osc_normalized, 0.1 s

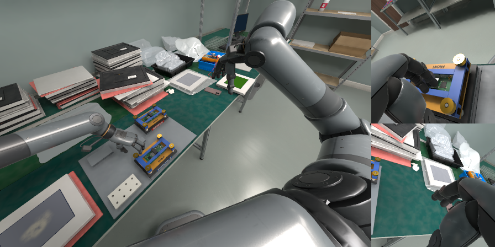R 504 -291 413, 0 0 -100, 100 0 0, 96, tips 17 -13 122, 29 106 123, 6 107 125, -18 107 121. L 486 139 127, 0 -1 -100, 25 97 -1, 55, tips 17 -11 123, 27 -83 125, 6 -83 124, -13 -40 67. Base. Camera 124 -23 674, 63 -19 -75, -29 -96 0

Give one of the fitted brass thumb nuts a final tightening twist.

[0.000, 0.000, 0.000, 0.000, 0.000, 0.000, -1.00, 0.000, 0.000, 0.000, 0.000, 0.000, 0.000, 0.000, 0.000, 0.000, 0.000, 0.000, 0.000, 0.051, 0.027, 0.096, 0.000, 0.000, 0.000, -0.15, 0.000, 0.000, 0.000, 0.000, 0.000, 0.000, 0.000, 0.000, 0.000, 0.000, 0.000, 0.000, 0.000, 0.000, 0.000]
